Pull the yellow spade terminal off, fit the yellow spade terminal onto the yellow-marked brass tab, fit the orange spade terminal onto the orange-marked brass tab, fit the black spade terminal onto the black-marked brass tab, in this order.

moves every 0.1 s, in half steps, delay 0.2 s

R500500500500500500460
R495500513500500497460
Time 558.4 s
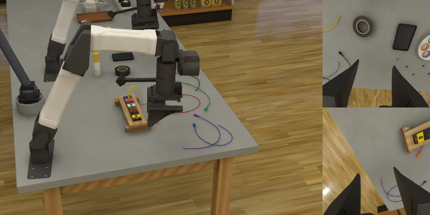C531 R491711576501600501487499599075 L473711724500600499488501599075

R487502536501498494466
R475502569501496492500
R466500600502494486500
R457500619503494483500
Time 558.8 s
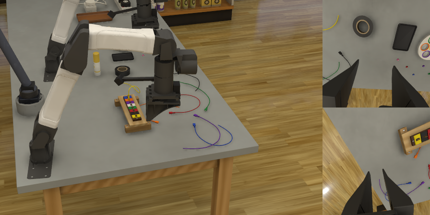C531 R488711583503600501486499599028 L473711724500600499488501599075

R453502627503492483500
R451504631503492483500
R451504631503492483500
R449504629503492483500
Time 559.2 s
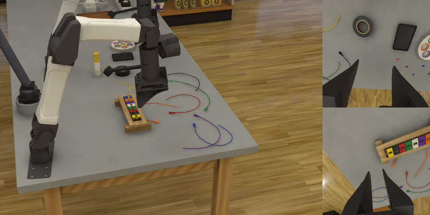C531 R479712609514599504480499598028 L473711724500600499488501599075

R451506631504492485500
R456506614502492486500
R466506590502494489500
R477504558
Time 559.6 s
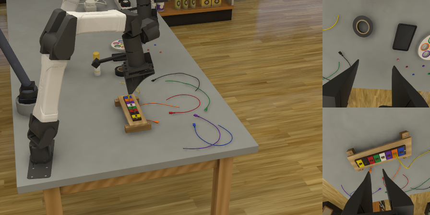C531 R471713629522597507475499597028 L473711724500600499488501599075

R489502530
hold
R502500503
hold
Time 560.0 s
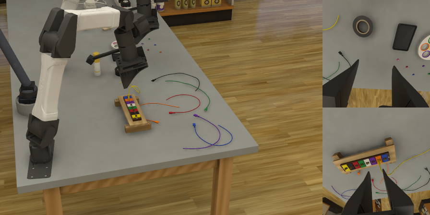C531 R468713637524597508473499596028 L473711724500600499488501599075

R504506502500498497500
R505514504499492496500
R510528507500488493500
R514538512500488493486
R514542512501490494500
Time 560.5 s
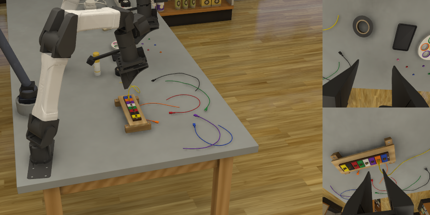C531 R469715637526596509470499596028 L473711724500600499488501599075

R516542508
R512536504
R507526503
R504514499
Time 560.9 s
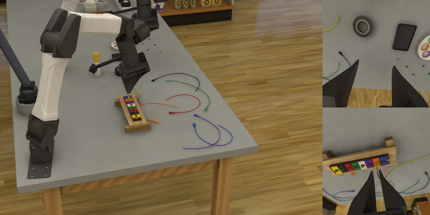C531 R471722639528595511466499594014 L473711724500600499488501599075

hold
hold
R501504502500500500486
hold
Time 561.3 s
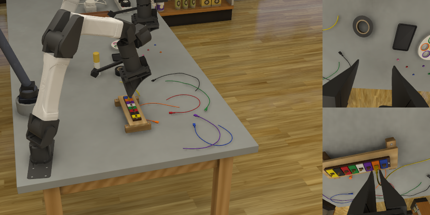C531 R472724639528595511466500594014 L473711724500600499488501599075

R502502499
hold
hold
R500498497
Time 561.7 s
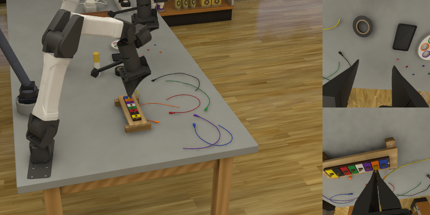C531 R472724640528595511466499594004 L473711724500600499488501599075

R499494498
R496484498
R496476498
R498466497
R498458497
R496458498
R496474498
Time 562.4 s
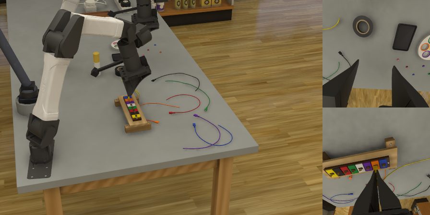C531 R472720640528595511466499594006 L473711724500600499488501599075

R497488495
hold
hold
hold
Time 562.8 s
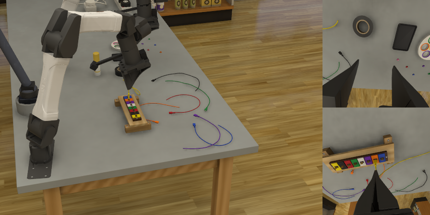C531 R471718640527596511465499594000 L473711724500600499488501599075

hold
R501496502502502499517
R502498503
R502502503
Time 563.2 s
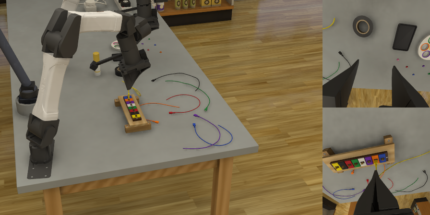C531 R471718640527596511466499594002 L473711724500600499488501599075

R502504503
R502506503
R501508502
R501516502
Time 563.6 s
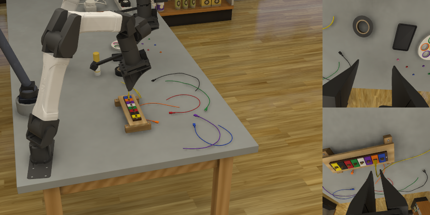C531 R471718640528595511466499594017 L473711724500600499488501599075

R501522502500502497500
R502526503
R502528503
R502522503
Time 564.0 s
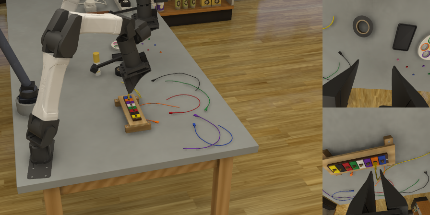C531 R471722640529595511466499594017 L473711724500600499488501599075

R501518502
R501512502
hold
hold
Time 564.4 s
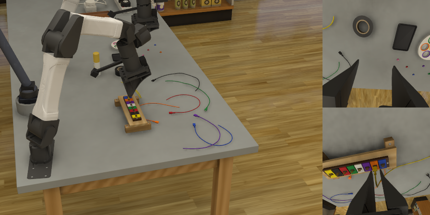C531 R471725641529595511466499594017 L473711724500600499488501599075

hold
R500502500500500500500
R499502498
R499504498501498502500
hold
R500500500
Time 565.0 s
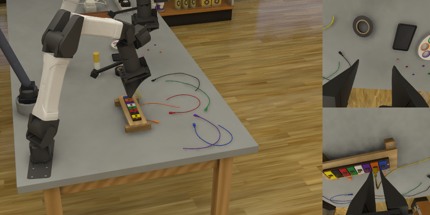C531 R471726640528595511466499594017 L473711724500600499488501599075

R500500500
hold
hold
R503496500
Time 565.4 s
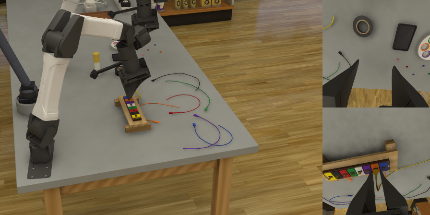C531 R471726640528595511466499594017 L473711724500600499488501599075

R502494499500500500500
R502494499
R502494499499500498500
hold
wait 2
